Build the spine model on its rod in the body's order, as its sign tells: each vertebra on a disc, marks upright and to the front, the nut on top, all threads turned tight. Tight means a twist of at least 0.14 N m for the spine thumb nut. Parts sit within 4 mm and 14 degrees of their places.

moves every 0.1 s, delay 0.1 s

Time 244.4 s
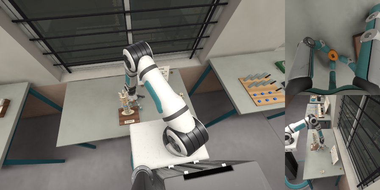C561 R479743367500600500409500458031t500478632i612463630m514519632r486519632l390465632e497584339

Rt500499499m500500499r500500499l498499498
Rt500501497i496501503m499499497r501499497l502500501
Ri494502506l504501504
Rt500504498i494502505m498497499r502497499l505502504
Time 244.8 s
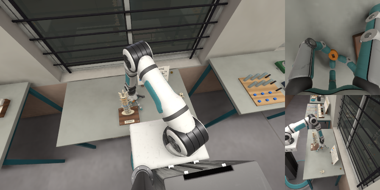C561 R479743367500600500409500458029t500478632i610464632m513519632r487518632l392465633e497584339

R502500499i494502505l505502504
hold
R502498499i494502505l506502505
R501488499
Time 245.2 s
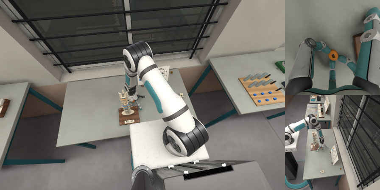C561 R479743367500600501409500458029t500478632i608465634m513518632r487518633l393466634e497583339

R501474499i494502505
R501459500
R502448502500500501500
R503442503499500502500i499500500m498497498
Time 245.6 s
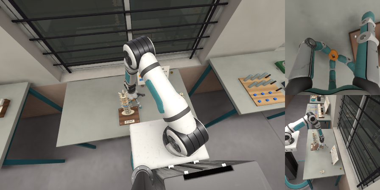C561 R479730367500600501409500458029t500478632i602467639m513518633r487518633l398467639e501569334

R504440505498499502500
R504439506498498503500
R504439506498498504500
R504439506498498504500
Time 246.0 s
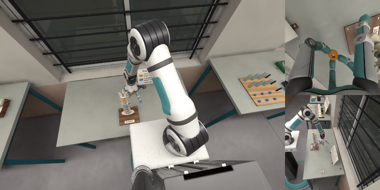C561 R480703369496600499410495457029t500478632i597468642m513518633r487518633l398467639e511551324

R504440505498499503500
R503440503498499502500
R501439498i505499496r503498497
R498440490
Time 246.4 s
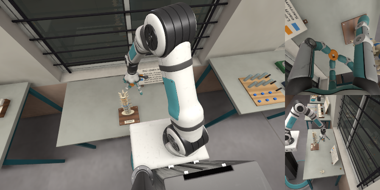C561 R481677371491600496411491455029t500478632i597468642m513518633r487518633l398467639e520537311

R495443482500501499500
R492449472501501498500
R490454463501501497500
R489459457501501497500
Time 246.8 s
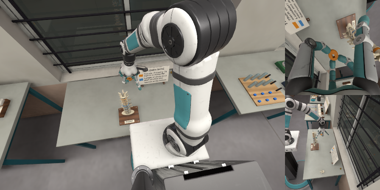C561 R478653362493600498411493456029t500478632i597469642m513518632r487518632l398467639e527528292

R488463454501501497500
R488468454501500497500
R488473457501500497500
R491485466500500498500
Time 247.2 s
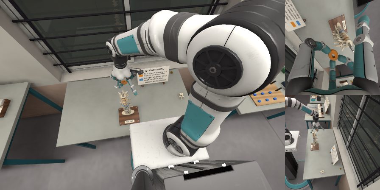C561 R473637343498600500410498457029t500478632i597469642m513518632r487518632l398467639e536524276

R494495478
R498500489499500499500
R500500497
hold
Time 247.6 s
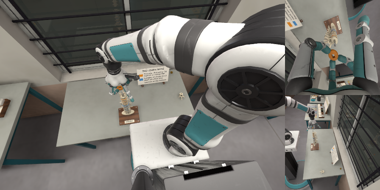C561 R470635334500600501410501457029t500478632i597469642m513518632r487518632l398467639e537524274

hold
R503508498500498501500
R504516496500497501500
R504517496
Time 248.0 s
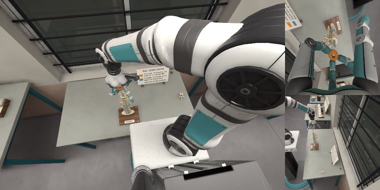C561 R471638334500600500411500455029t500478632i597469642m513518632r487518632l398467639e537524275

R503514497500498500500
R502511499
R502508499m497498498r502498499
R501504500
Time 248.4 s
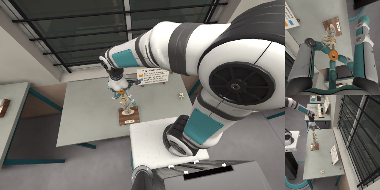C561 R471644333500600500412500453029t500478632i597469642m513518632r487518632l398467639e535524276

hold
hold
hold
R502505499
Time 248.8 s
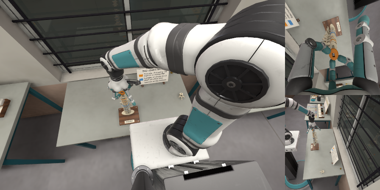C561 R471644333500600500412500453027t500479632i597469642m512519632r487517632l398467639e534525277

R502512499
R501516499
R501516499
R501516499
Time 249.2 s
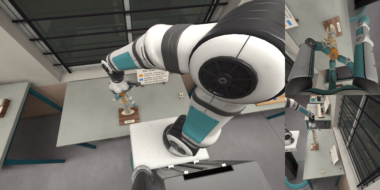C561 R471649333500600500412500453027t500479631i597469642m512518631r488517632l398467639e532525279

R501515498
R501508499
hold
hold
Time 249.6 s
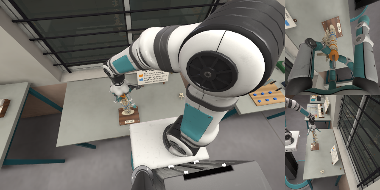C561 R471654333500600500412500453027t500479632i597469642m513519632r487517632l398467639e530526281

Rt500502500i504498497m499497499
R501498499t500501500i502499499m500499500r501500500
Rt500499500i501500500m500501500r500501500
R501498499m500501500
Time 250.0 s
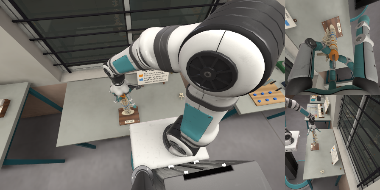C561 R471654333500600500412500453028t500478633i597468642m513518632r487517632l398467639e530526281

Rt500499499r499501500
R501496500t500499499m501501499
R501486500t500497500i503499498m502503500r498503500l499499499
R502474500500501501500t500494500i507497495m504504500r497505500l495498496
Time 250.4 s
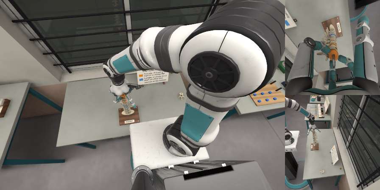C561 R471653333500600500412500453031t500477632i596469643m514520632r486519632l398467639e531525279

R507462501500504501500i512496491l492497494
R515458504500510500500i509497494r498503500
R532478511500522500500i510497491l493498494
R548505518499533500500i508497493l495498495
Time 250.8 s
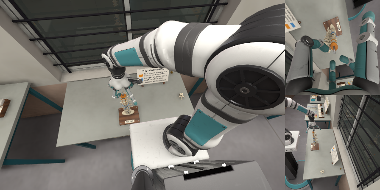C561 R476637335499600501407499464042t500471632i605466636m517523632r484523632l392465634e540524272

R554523520499538500500
R553530520500538500500
R553534520501538500500t500500501
R552535520501538499500l498499498
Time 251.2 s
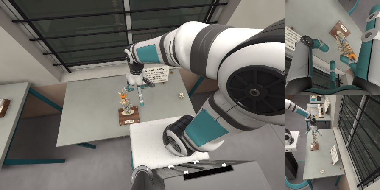C561 R498647343498600500402498519042t500471632i613463629m517523632r483523632l391464633e540524273

R551535519500538499500
R551536520500538499500
R551537520501538499500l496499496
R550538520501538499500
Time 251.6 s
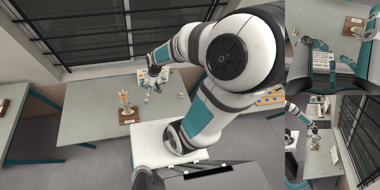C561 R520663352499600501428499570042t500471633i613463629m517523632r483523632l392464633e538526287

R549538520500539499500
R548539521500539499500
R548539520500539499500l494498494
R548539520500539499500
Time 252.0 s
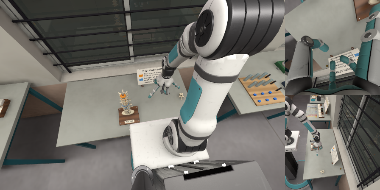C561 R541680361499600500479500598042t500471633i613463629m517523632r483523632l392465633e543533308

R549538520501539499500l496499496
R549538520501539499500l496499496
R549538519500539499500
R549538519500539499500l496499496
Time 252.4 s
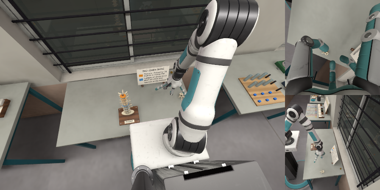C561 R562696370500600500538500593042t500471633i613463629m517523632r483523632l391464632e554545325

R548538520501539499500
R547538519501537499500
R543539517501534499500
R537539514501529499500
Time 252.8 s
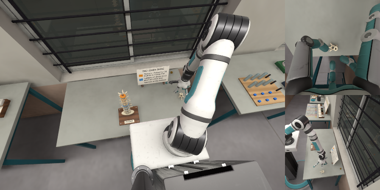C561 R582713379500600500582500557042t500471633i613463629m517523632r483523632l390464632e568561336

R523536509500519499500
R509529503500508500500
R502517500501502500500
hold
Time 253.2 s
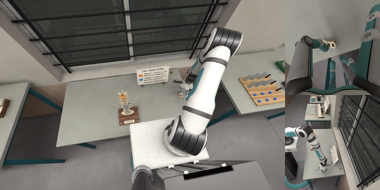C561 R591727382500600499593500536042t500471633i613463629m517523632r483523632l390464632e573573341

hold
hold
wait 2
R499499499
R498499499
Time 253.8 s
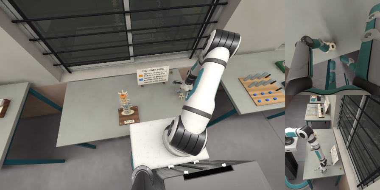C561 R591728382500600500593500536042t500471633i613463629m517523632r483523632l390464632e573573342

hold
hold
hold
R500509499500501500500t500501500l497499497
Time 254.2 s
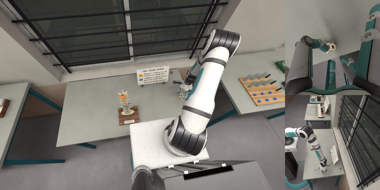C561 R590728382500600500593500536042t500471633i613463629m517523632r483523632l390464632e573573342

R500518499500502500500t500503498m499499499r501498499l498499498
R500523499500502500500t500502500m499499500r500499500l497499497
R501523500t500501500
R500520499t500504499i498501502m498497499r502497499l499500499
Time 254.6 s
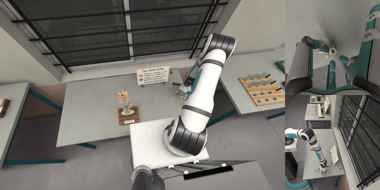C561 R590737382500600500594500534040t500473632i613463629m517523632r483523632l391464632e574581345

R500515499t500499500i500500499m500501500r500500501l497499497
R500508499t500502499i499500500m499499499r501498499l497499497
Rt500498501i502500498m500500501r500500501
hold
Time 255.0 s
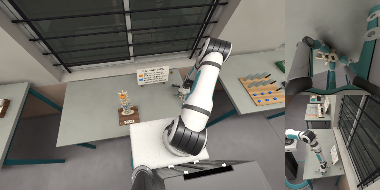C561 R591741382500600500594500534037t500474632i612464629m516522632r484521632l391465633e575585346

Rt500499501
Rt500501500r501499500l496499496
Rt500505500m497496500r503496500
Rt500508500m495494500r505493500
Rt500510500m494491500r506492500
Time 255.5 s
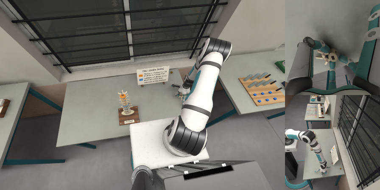C561 R591741382500600500594500534030t500477633i613464629m514519633r486518633l391465632e575584346

Rt500498500m497496500r500500499
Rt500501498i499500501m500499499r501498498
Rt500504496i497501503m499498497r503496496l498499498
Ri494502505l502500502
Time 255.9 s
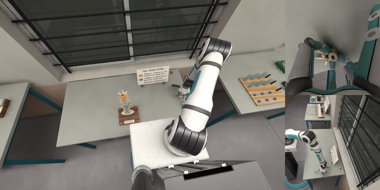C561 R591741382500600500594500534028t500477633i612464629m512517633r487518633l391465633e575584346

R500497499i494502505l505501504
R500486499i494502505m498498498r502496498l505502504
R498472499i494502505l505502504
R491459496500493500500i494502505l505502504
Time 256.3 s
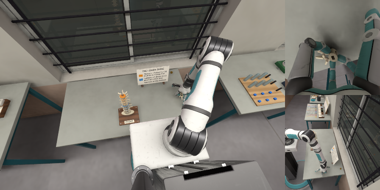C561 R590735382500600500594500534027t500478633i605466636m512517632r487518633l396466637e574579344

R482452492500485500500i494502504l505502503
R472450487500476500500i493502504l503501502
R463452484500468500500t500505497i493502504r502495497l502500501
R458456482500464500500i493502504m498497498r503494497l504501502
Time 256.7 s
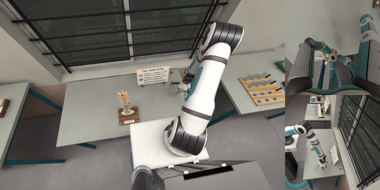C561 R579714377501600501577499564027t500478633i597469641m512517632r487518633l401468640e565559336

R456459481500463500500i493502504
R456459480499462500500i494502503l504501502
R456459480499462500500l504502502
R455460480500462501500l504502502
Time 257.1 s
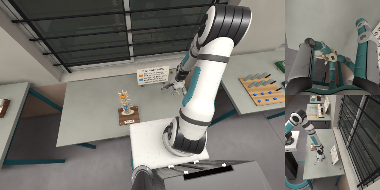C561 R560696369501600501529499596027t500478633i590471645m512516632r487517633l406469643e551543323

R455461481500463501500l504502502
R455460481499463501500l504501502
R455460481499464501500
R455461480500464501500
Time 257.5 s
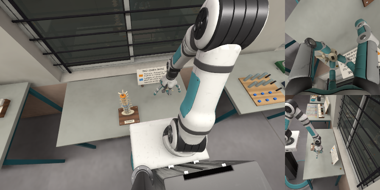C561 R540679361500600501473499596027t500478633i590471645m512516632r487517633l410471645e541531304

R455461480500465501500
R455461481500465501500
R454462481499465501500
R452463481499465501500
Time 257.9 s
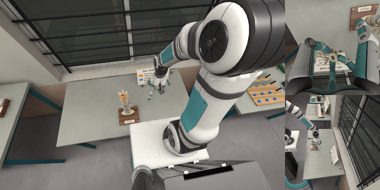C561 R519662352499600502427498569027t500478633i590471645m512516632r487517633l411471645e538525284

R451464481499465500500
R451466481499465500500
R450467481499465501500
R450467481499465501500
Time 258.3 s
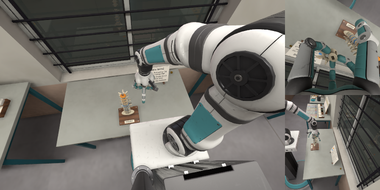C561 R498647344500600501402499522027t500478633i590471645m512516632r487517633l411471645e540524273

R450468481499466500500
R451471482499467500500
R454475483499470500500
R465484487499477501500t500506496r502494496
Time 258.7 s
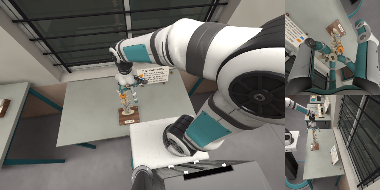C561 R477635335501600500404501472027t500478633i590471645m512516632r487517633l411471645e540524272

R476494491499484501500
R488499496500492501500
hold
hold
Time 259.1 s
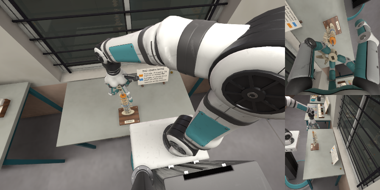C561 R470634333500600500409500458027t500478632i590471645m512516632r487517633l411471645e538524273

hold
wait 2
R502499500
hold
hold
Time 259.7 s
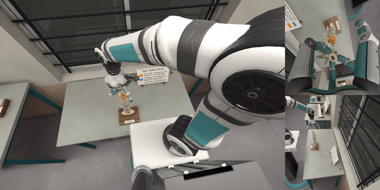C561 R470634333500600500409500459027t500478632i590471645m512516632r487517633l411471645e538524273

hold
R504507499500496500500t500505497m499498499
R506514499500494500500t500504497m500498499
R505516499500495500500t500504498r502495497
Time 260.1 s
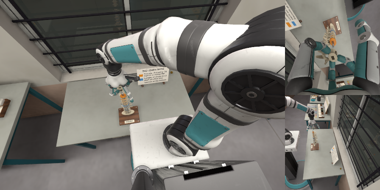C561 R471637333500600500411500454027t500478632i590471645m512516632r487517633l411471645e538524274

R503514499500497500500
R503511499500498500500t500504498m500499500
R502508500i501500500l499500499
R501504500r502496497l498499499
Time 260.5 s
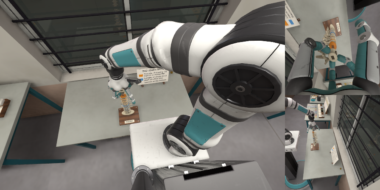C561 R472642333500600500413500451027t500478633i590471645m512516632r487517633l411471645e536524275

Ri502499499
hold
Rl499500499
R502500499i501500499l499500499
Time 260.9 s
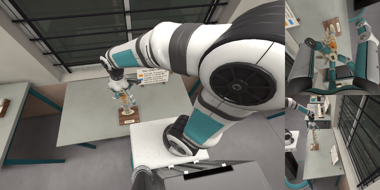C561 R472643333500600500413500451027t500478633i592470644m512516633r487517633l409470644e536524276

R502504499
R501509500
R501512500
R501513499
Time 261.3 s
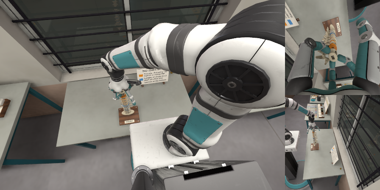C561 R472646333500600500413500451027t500478633i592470643m512516633r487517633l408470643e534525277

R501511499
R502508499
R502504500
R501501500
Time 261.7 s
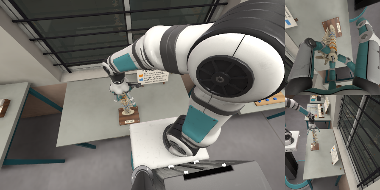C561 R472650332500600500413500451027t500478633i592470643m512516633r487517633l408470643e532525279

hold
hold
Rt500502499m500500499r501498499
R501499500t500500501m499500500r500499500
R501498500t500499500m500501500r499500500
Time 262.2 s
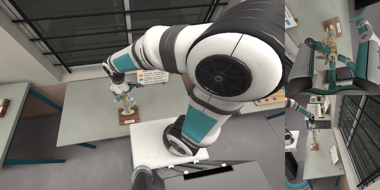C561 R472650333500600500413500451028t500478633i592470643m513517632r487518633l408470643e532525279

R501496499m501501500r499501500
R501488499t500499499
R502478501t500499499m501501500r499501499
R507470507t500496500i505498497m503504500r498503500l495498497
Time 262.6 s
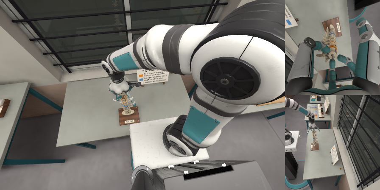C561 R472645333500600500413500451031t500476633i592470643m513518633r486519633l408470643e535525276

R514468515t500497500i512496493r498503500l488496493
R523478529i515495491r499502500l485495491
R531492540i513496491l487496491
R535502545i509497493l491497493
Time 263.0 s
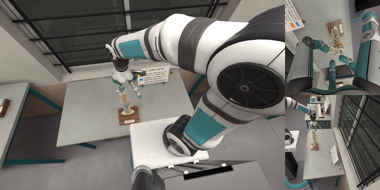C561 R481636345499600500413499451037t500473633i608465634m516521633r484521633l392465634e537524276

R536506545
R536507545
R535508545i503499497l497499497
R535510545
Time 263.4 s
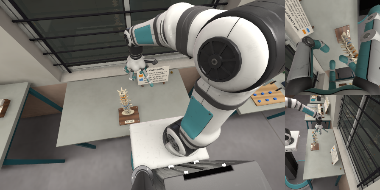C561 R496639364499600499413499451038t500473633i611464631m516522633r484521633l389464631e535526285

R535511544
R534511541i502499498l498499498
R531510537
R524508530
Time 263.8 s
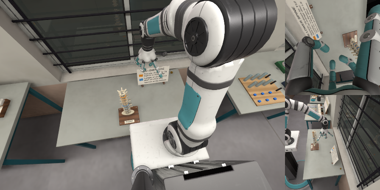C561 R510644382499600499413499451038t500473633i612464630m516522633r484521633l388463630e534529298

R517505521i501500499l499500499
R509502510
R504500502
hold
